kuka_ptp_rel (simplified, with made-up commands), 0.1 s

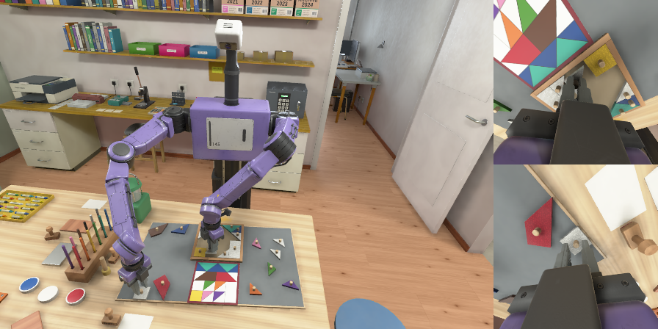R joints 80 35 65 62 -64 -70 -13, 589 -283 49, 0 0 -100, 87 -50 0, 23. L joints 100 -8 44 87 -59 -52 47, 409 -48 63, 0 0 -100, -76 -65 0, 10. Torso joints 803. Base. Camera 1161 67 907, -86 1 -51, -1 100 4

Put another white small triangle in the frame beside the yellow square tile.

R: PTP_REL {A1 -0.41, A2 -0.33, A3 -0.06, A4 -0.59, A5 -0.03, A6 0.39, A7 -0.35}
L: PTP_REL {A1 -0.64, A2 -0.31, A3 -0.36, A4 -0.63, A5 -0.26, A6 0.34, A7 -0.14}
L: GRIP(8.1)
